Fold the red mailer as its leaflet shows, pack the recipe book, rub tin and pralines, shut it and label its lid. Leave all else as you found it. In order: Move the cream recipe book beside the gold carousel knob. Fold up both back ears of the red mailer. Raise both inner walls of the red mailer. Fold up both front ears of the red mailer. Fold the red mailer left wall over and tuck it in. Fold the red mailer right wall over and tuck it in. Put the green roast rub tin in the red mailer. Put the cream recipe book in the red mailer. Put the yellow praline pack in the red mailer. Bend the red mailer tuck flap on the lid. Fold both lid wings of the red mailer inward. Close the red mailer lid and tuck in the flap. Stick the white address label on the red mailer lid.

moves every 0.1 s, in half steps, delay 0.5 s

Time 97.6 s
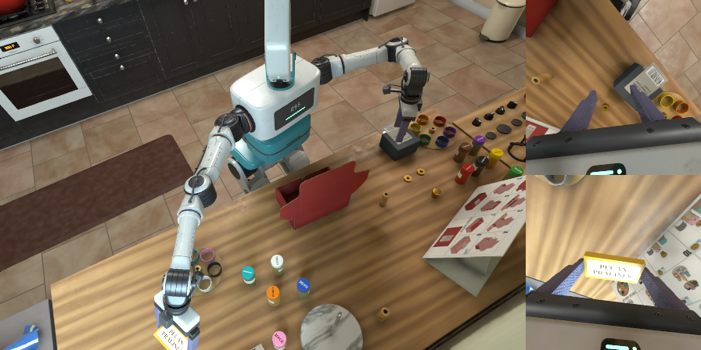C553 R420761298476593471578500437118e439709392 L618751482502600500516500599072e623705554

R500498500 L500500500 B445503448
B449502452
B458501461
B471501472
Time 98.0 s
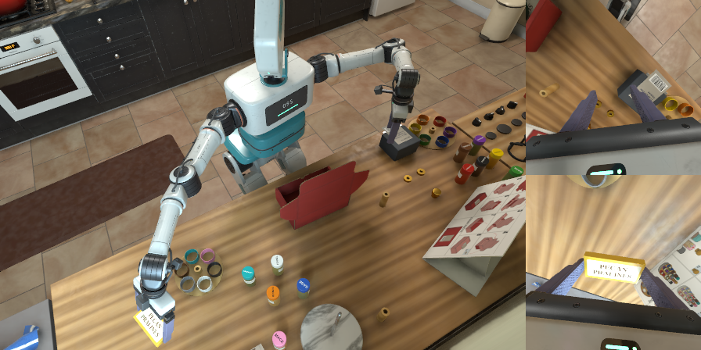C553 R396761314473593473572501431118e426709403 L608751481501600500524500597072e619705553

R507498498 B486501486
R509500496 L504502499
hold
hold
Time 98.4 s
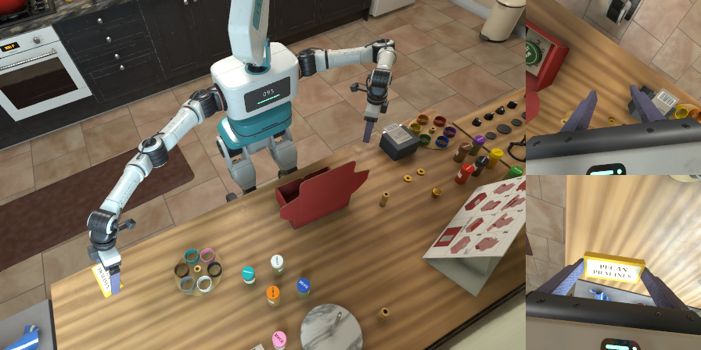C553 R352761350470593477561500421118e394709434 L587751483502600500538500592072e609705552

hold
hold
hold
R519500505500496500500
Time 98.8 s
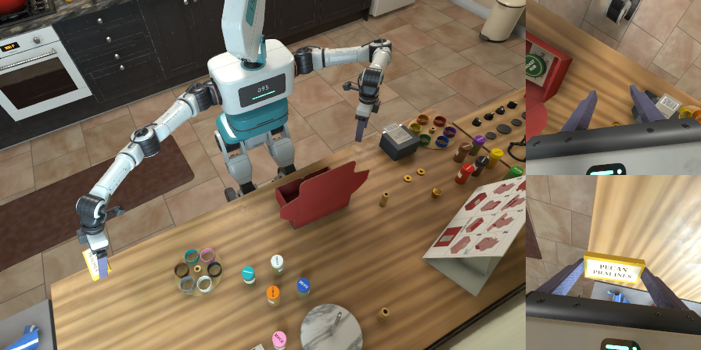C553 R343761360469593478558500419118e384709446 L582751484502600500542500591072e606705552

R538498512500490500500
R543498517500488500500
R546500516500490500500
R547500516500490500500
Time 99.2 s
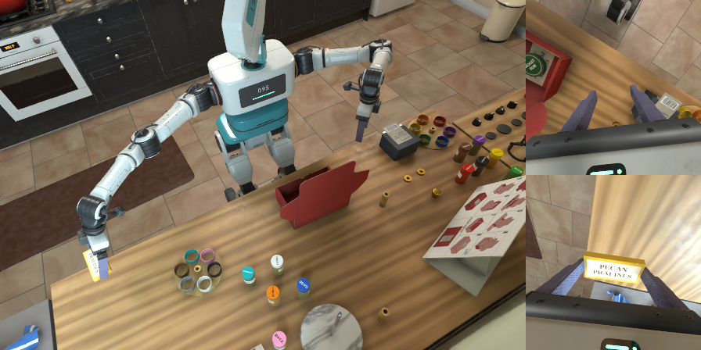C553 R343761360469593478558500419118e385709446 L582751484502600500542500591072e606705552

R570500524500484498500
R599498532500476498500
R616498538500472498500
R618500539502472499500
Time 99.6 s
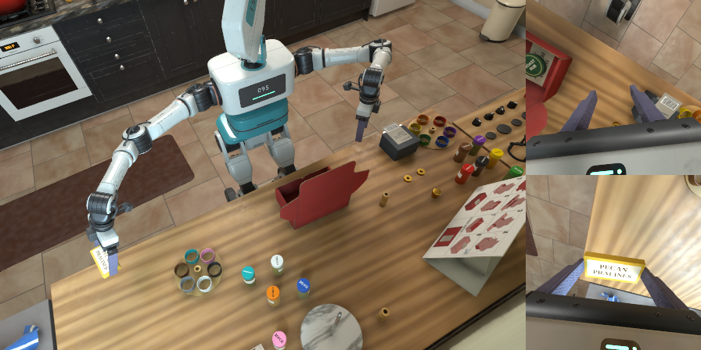C553 R351761362470592476563500423118e375711452 L582751484502600500542500591072e606705552

R618500539502472499500
R620500539500470498500
R618500539500470498500
R619500537502472499500e513490489
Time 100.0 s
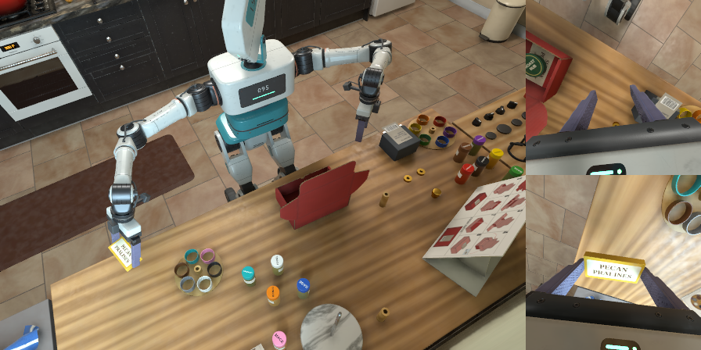C553 R369761368474592472574500433118e368713458 L582751484502600500542500591072e606705552

R621500537502472500500
R618498539500472500500
R618500540500472498500
R616502538502472499500
